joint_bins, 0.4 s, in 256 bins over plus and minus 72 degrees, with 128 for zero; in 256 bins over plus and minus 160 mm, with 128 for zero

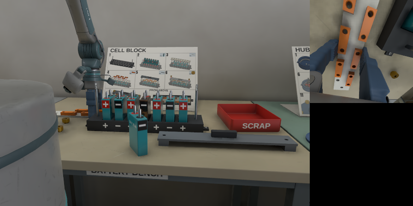R joints 14 59 91 0 36 -91, 577 -139 813, -10 3 -99, -97 23 11, 57. Torso joints 264. Base. Camera -311 -275 1079, 96 -11 -25, -12 -99 -1

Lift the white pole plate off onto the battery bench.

128 128 128 128 128 128 205 128 128 128 128
